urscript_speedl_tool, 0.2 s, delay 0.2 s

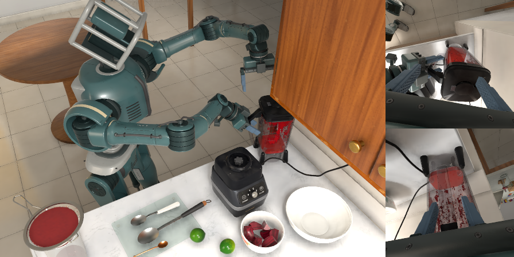R 224 1006 1121, 74 67 9, -12 0 99, 47. L 237 850 1188, 10 99 -13, 99 -10 6, 110. Base. Camera 1165, -2 67 74, 100 3 0

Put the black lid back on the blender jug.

speedl(in_tool([0.002, -0.010, -0.145, 0.00, 0.00, 0.00]), a=5) # right
rq_move(147) # right
speedl(in_tool([0.126, -0.141, 0.003, 0.16, -0.41, 0.13]), a=5) # left
rq_move(0) # left
set_base([0.000, 0.000, 0.00])
